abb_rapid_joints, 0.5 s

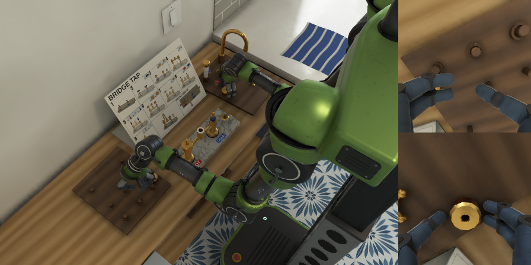R joints 2 6 88 -21 -58 -147, 563 -269 31, 0 0 -100, -87 50 0, 56, tips 0 -37 146, 12 36 147, -12 35 146. L joints 7 5 93 -33 -75 -123, 528 334 59, 0 0 -100, 48 88 0, 28, tips 0 23 129, 12 -22 130, -12 -22 131. Torso joints 780. Base. Camera -10 644 1262, 35 -44 -83, -78 -62 0
T_ROB_R: MoveAbsJ [1.8,5.9,87.5,-20.8,-58.5,-146.5], vmax, fine, tool0;
T_ROB_R: g_MoveTo 55.7;
T_ROB_R: Set_thumb [0.0,-37.4,145.6];
T_ROB_R: Set_index [11.5,35.6,146.5];
T_ROB_R: Set_middle [-11.5,35.2,146.0];
T_ROB_L: MoveAbsJ [7.0,5.0,93.2,-33.0,-74.8,-123.3], vmax, fine, tool0;
T_ROB_L: g_MoveTo 27.7;
T_ROB_L: Set_thumb [0.0,23.1,129.2];
T_ROB_L: Set_index [11.5,-21.7,130.3];
T_ROB_L: Set_middle [-11.5,-21.7,130.7];
Set_torso [779.9];
Set_base [0.0,0.0,0.0];

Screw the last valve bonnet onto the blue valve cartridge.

T_ROB_R: MoveAbsJ [1.9,5.8,87.4,-20.8,-58.3,-146.4], vmax, fine, tool0;
T_ROB_R: g_MoveTo 45.4;
T_ROB_R: Set_thumb [0.0,-32.4,145.6];
T_ROB_R: Set_index [11.5,30.6,146.5];
T_ROB_R: Set_middle [-11.5,29.8,146.2];
T_ROB_L: g_MoveTo 27.8;
T_ROB_L: Set_thumb [0.0,22.6,129.3];
T_ROB_L: Set_index [11.5,-21.0,130.3];
T_ROB_L: Set_middle [-11.5,-21.8,130.6];
